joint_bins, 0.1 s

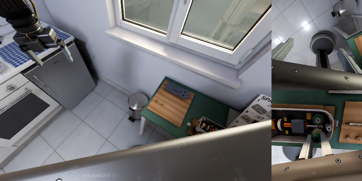R joints 62 103 -130 124 -17 -29 -63, 139 -550 138, 13 -7 -99, -48 -88 -1, 19. L joints 127 29 -120 100 -74 29 157, 531 252 481, 0 0 -100, 0 -100 0, 110. Torso joints 899. Base. Camera 119 -13 802, 54 -10 -84, -18 -98 0

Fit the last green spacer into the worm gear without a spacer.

128 126 132 125 119 136 133 24 128 128 128 128 128 128 128 255 128 128 128 128
